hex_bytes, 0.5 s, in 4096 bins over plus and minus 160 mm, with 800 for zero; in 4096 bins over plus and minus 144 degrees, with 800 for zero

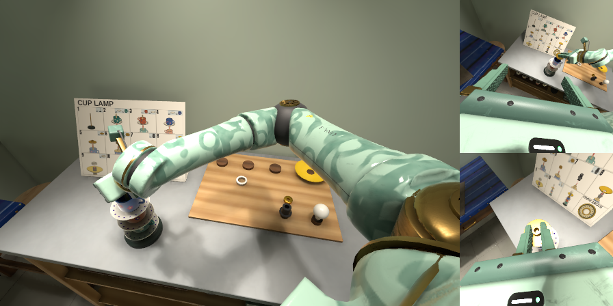R -265 364 332, -62 64 46, 60 1 80, 17. L -416 130 -14, -7 53 84, 100 -1 9, 110. Base. Head -39 40. Camera 598, 0 64 77, 100 0 0

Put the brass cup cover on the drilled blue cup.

7B47FF83D800800800FFF800800800800800800000800800800800800
